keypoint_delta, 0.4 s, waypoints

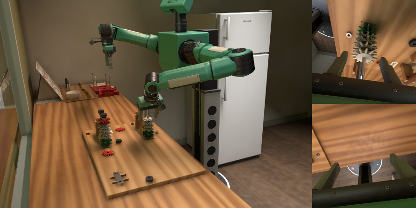R -295 270 1703, 0 100 0, -33 0 95, 110. L -56 454 1262, -16 89 43, -93 1 -38, 70. Base. Camera 580, -1 30 96, 100 4 0

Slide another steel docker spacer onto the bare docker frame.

R500500500500500500500500500 L502497494501499500501500500 B500500500
